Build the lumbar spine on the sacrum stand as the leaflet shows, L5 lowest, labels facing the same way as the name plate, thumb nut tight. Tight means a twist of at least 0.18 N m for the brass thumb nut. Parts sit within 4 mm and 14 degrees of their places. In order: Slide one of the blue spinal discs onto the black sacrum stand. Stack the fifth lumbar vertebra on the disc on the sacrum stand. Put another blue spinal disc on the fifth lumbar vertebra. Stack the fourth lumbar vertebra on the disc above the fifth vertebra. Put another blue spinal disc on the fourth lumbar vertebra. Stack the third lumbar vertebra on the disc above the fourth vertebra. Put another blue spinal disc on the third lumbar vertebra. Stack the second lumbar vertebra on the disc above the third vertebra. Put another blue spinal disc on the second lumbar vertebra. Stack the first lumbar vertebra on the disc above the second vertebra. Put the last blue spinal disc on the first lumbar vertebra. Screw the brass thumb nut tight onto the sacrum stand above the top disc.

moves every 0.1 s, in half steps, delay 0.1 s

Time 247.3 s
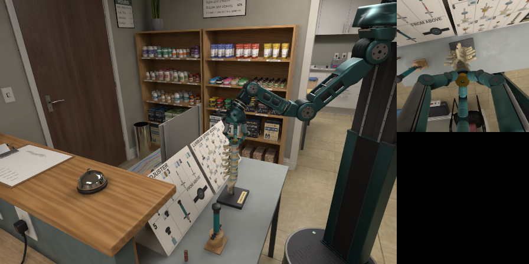C522 R538616501500600499596500528023t500480652i516509651m483510652e616584505

R500500500502428499500t500499500i501500500m499501500
R500500500502394499500
R498500501500386500500
R498500501498384501500
R500500500498384501500i499499499
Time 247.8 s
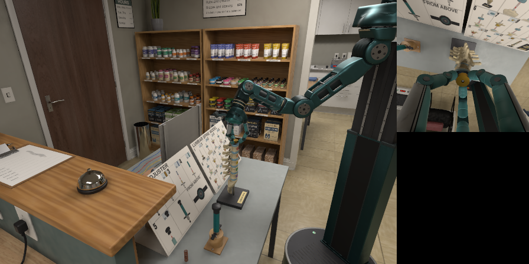C522 R538616501500600501563499578026t500479652i518511652m481511652e611579509

R500498500500386500500
R500498500500388500500t500499501i500500501m500500501
R499498498497414499500t500501500i499500500m501499500
R499498498497452499500t500506498i493496497m508496497
R500500500500514500500t500512495i486492493m514492493
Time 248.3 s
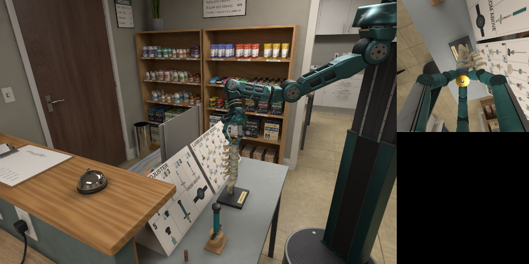C522 R538616500500600500468500595026t500478652i518510652m481511652e597559511

R501500502502570499500
R503500501502602499500m514492493
R503500501500612500500t500511495i488493493m515491492
R503500501501616502500i487493493
R502500499501616502500
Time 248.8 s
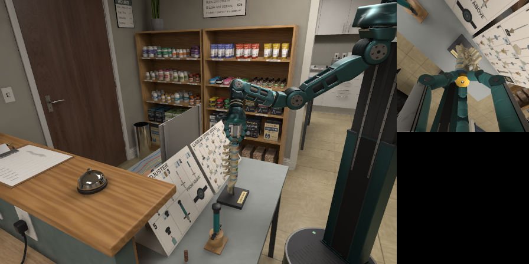C522 R537617501500600500536500593021t500481651i515509651m483510652e609576510

R502498499501616502500
R502498499500614500500
R501498497501584502500
R501498497501540502500
hold
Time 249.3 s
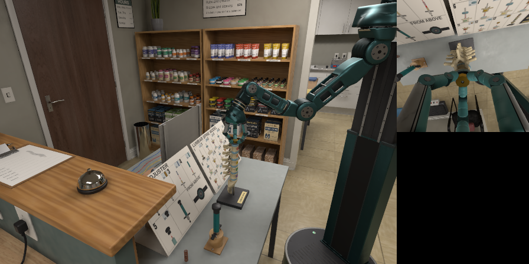C522 R538617501500600500595500532021t500481651i515509651m483510652e615584505

hold
R501498497500508500500t500510496i488494494m514492493
R501498497500510500500t500504498i495497497m506496497
R503498497500470500500t500499500i501500500m499500500
R503500497502420499500t500499500
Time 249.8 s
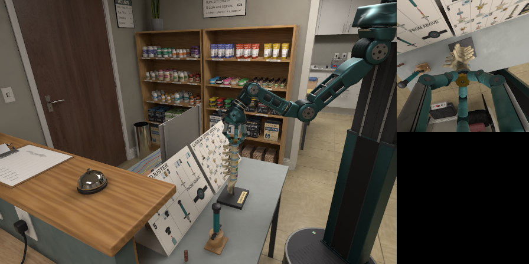C522 R538617501500600500597500526022t500481652i516509651m483510652e616584505

R502500499500390500500t500499500i501500500m498501500
R498500501498384501500
R498500501498386501500
R498500501500386500500i498499499
R500498500500386500500t500501499
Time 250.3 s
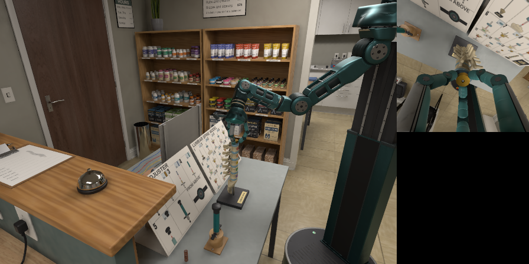C522 R538617500500600501532499595027t500478652i518511652m481511652e606573511

R499498498498392501500t500502501i499500501m501499501
R499498498497422499500t500501500i499499500m502499500
R501498497499462498500t500506498i492495497m508495497
R500500500500524500500t500510495i486492493m514492493
R500500500501578502500t500507497i491495495m509495495
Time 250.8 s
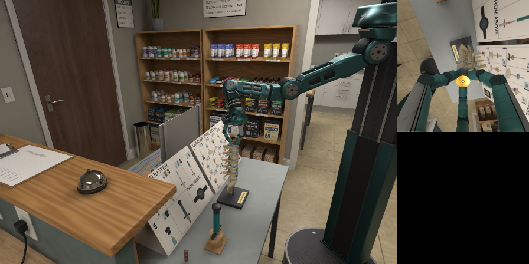C522 R538617500500600500468500595023t500480652i517510652m483510652e599561511

R503500501500608500500m509495495
R503498501500614500500t500507497i491495495m511494494
R503498501500614500500t500508496i488493494m512493494
R502498499500616500500t500510496i487493493m513492493
R502498499501616502500
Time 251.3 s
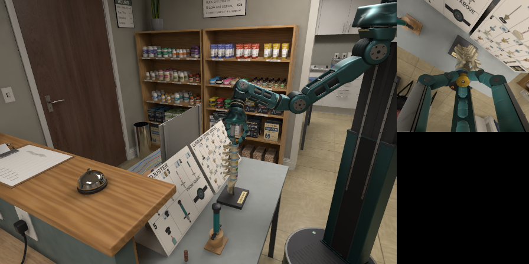C522 R537617500501600500558500581022t500481651i516509651m483510651e611580509

R504498499501612502500t500507497i490494495m511494495
R504498499501584502500t500503499i496498498m504498498
R501498497503542501500t500499500i501500500m499500500
R501498497502480499500t500499500m499501500
R502500499502424499500i501500500
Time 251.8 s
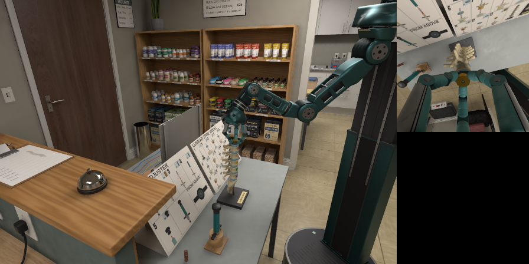C522 R538617500500600500596500527024t500480652i518510652m482510652e615584505

R503500501500392500500
R501500502500386500500t500500499
R498500501498386501500i499499499
R498500501498386501500
R498498501500384500500i498499499
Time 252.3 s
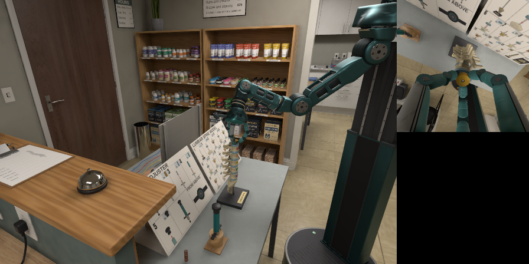C522 R538617500500600500534500594026t500479651i519511651m482511651e606573511

R499498498500390500500t500499501i500500501m500500501
R501498497497418499500
R502498499499458498500t500504499i494496498m507496497
R500500500500518500500t500510496i487492493m514492493
R500500500500574500500t500510496i486492493m514492493
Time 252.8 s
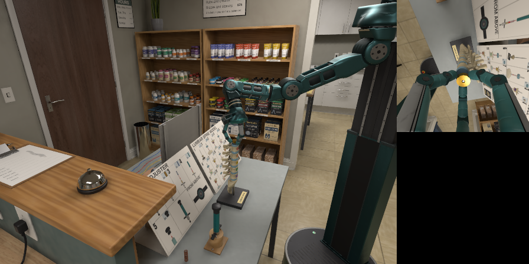C522 R538616500500600500467500594025t500479652i518510652m482510652e598559511

R500500500500606500500t500508497i489494494m512493494
R500500500500614500500t500509496i488493494m513492493
R502500499501614502500t500510496i487492493m514492493
R502500499501614502500
R502500499500614500500
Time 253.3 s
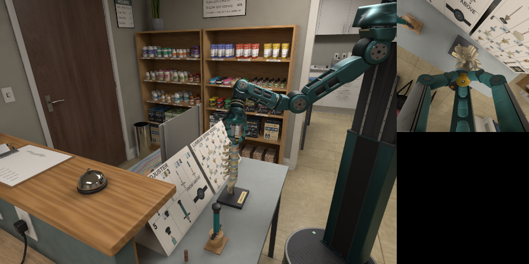C522 R538617500500600500548500588022t500481651i517510651m484509651e609577510

R502500499500612500500t500508497i488493495m512493494
R502498499500586500500t500503499i495497498m505497498
R502498499503548501500t500499500i501500500m499500500
R502500499502486499500
R502500499502428499500t500499499
